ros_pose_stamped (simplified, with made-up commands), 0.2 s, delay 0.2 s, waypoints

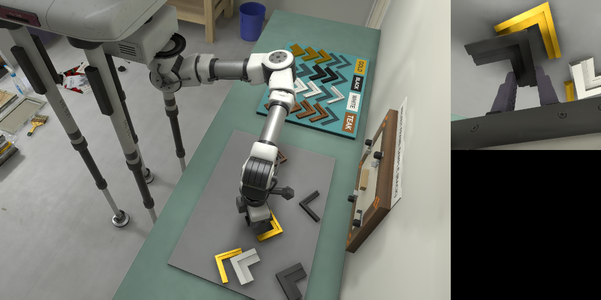R 641 -315 56, 1 0 -100, 59 -81 0, 28. Base. Camera 721 -730 896, -22 58 -79, 93 36 0
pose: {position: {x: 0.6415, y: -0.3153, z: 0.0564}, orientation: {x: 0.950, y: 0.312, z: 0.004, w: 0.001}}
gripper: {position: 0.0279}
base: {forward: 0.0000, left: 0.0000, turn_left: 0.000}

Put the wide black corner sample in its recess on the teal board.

pose: {position: {x: 0.6368, y: -0.2205, z: 0.0664}, orientation: {x: 0.949, y: 0.314, z: 0.003, w: 0.002}}
gripper: {position: 0.0179}
base: {forward: -0.0003, left: 0.0000, turn_left: 0.000}
